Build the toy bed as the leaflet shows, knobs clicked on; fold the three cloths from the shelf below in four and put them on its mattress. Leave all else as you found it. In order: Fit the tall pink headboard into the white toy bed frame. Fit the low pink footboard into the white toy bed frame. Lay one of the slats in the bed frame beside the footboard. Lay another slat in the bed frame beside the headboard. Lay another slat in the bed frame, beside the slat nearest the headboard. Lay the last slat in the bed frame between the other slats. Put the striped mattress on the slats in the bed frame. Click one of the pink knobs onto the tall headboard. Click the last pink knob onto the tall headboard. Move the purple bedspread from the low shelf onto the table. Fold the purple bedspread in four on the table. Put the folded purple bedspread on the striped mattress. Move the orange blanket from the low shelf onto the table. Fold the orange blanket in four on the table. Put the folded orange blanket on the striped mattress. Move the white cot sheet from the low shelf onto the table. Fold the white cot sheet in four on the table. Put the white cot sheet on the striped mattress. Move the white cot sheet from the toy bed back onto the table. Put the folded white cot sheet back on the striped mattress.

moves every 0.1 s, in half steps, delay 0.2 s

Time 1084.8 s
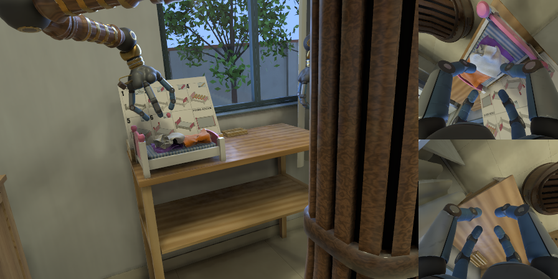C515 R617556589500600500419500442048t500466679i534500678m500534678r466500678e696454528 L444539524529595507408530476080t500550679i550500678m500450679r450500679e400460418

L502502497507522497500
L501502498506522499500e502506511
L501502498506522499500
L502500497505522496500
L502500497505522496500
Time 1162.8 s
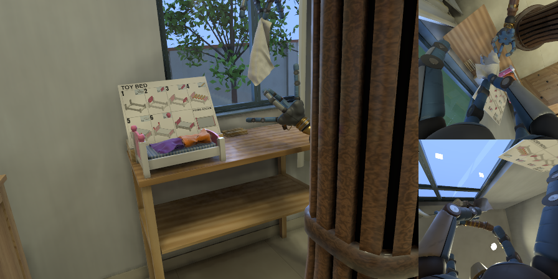C515 R556532549438433540456487411050t500465679i646500658m500535679r354500657e687527498 L558454571500600500557500418000t500512682i615500677m499493682r385500677e486406497

R495494497493500503500
R494496498493502503500
R494496498495502504500
R494494498495502504500e493514488
R494494498493502503500
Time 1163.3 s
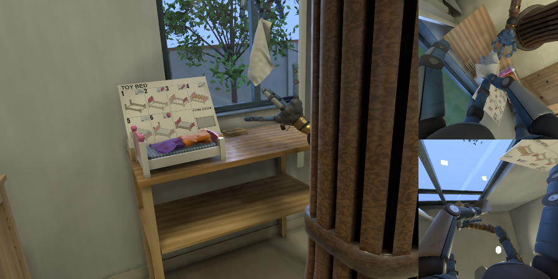C515 R555531550441434545456480413050t500465679i646500658m500535679r354500657e686529496 L558454571500600500557500418000t500512682i615500677m499493682r385500677e486406497

R497494498492500505500
R497494498492500505500
R495494497493502503500
R494496498495502504500
R494496498495502504500
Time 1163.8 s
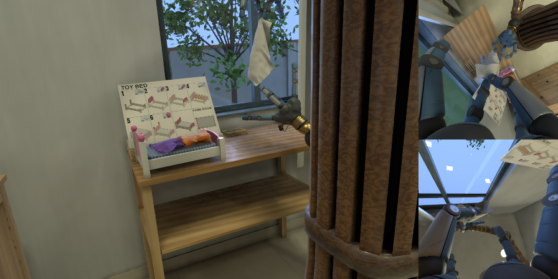C515 R554530550444434550456473415050t500465679i646500658m500535679r354500657e685531493 L558454571500600500557500418000t500512682i615500677m499493682r385500677e486406497

R494494498493500503500
R495494497493500503500
R495494497493502503500
R494494498493502503500
R493492500495502504500
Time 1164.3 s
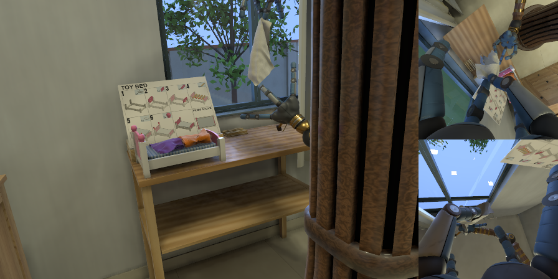C515 R553529550446436555456466417050t500465679i646500658m500535679r354500657e684533492 L558454571500600500557500418000t500512682i615500677m499493682r385500677e486406497

R493490503495500504500
R492490505496500502500
R490488505
R488486507
R487486509
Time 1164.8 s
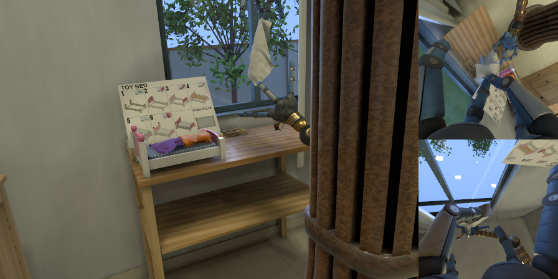C515 R552527551449437558456461419050t500465679i646500658m500535679r354500657e683535490 L558454571500600500557500418000t500512682i615500677m499493682r385500677e486406497

R489484510
R489484510e492506502
R490486508
R491490506
R493492503
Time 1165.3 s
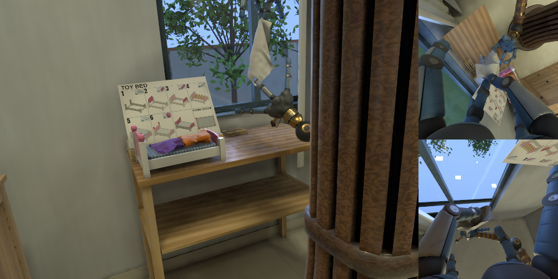C515 R549524555449437559456460419050t500465679i646500657m500535679r354500657e681536492 L558454571500600500557500418000t500512682i615500677m499493682r385500677e487406497

R494494501
hold
R498498499
hold
hold
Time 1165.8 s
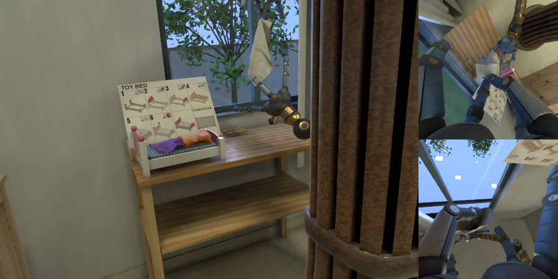C515 R547522556449437559456460419050t500465679i646500658m500535679r354500657e680536492 L558454571500600500557500418000t500512682i615500677m499493682r385500677e487406497

Rt500503500m500497500
Rt500505500m500495500
Rt500505500m500495500
Rt500505500m500495500
Rt500505500m500495500
Rt500505500m500495500
Rt500505500m500495500
